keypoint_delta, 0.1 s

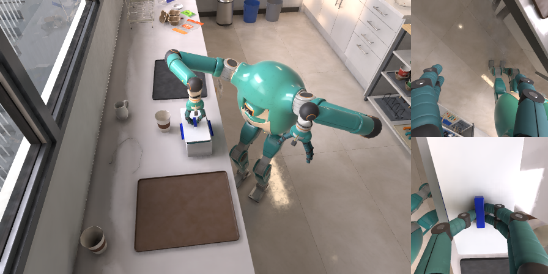R -57 1047 1040, -3 100 -3, -99 -3 -15, 10, tips 0 -13 145, 12 14 146, -12 14 146. L 391 960 770, 0 100 0, -77 0 63, 126, tips 0 75 145, 12 -74 147, -12 -74 147. Base. Camera 2025, 0 75 66, 100 0 0

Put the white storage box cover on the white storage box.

R505510502488499498509500501t500519490i500483493m500484494 L500500500 B500500500
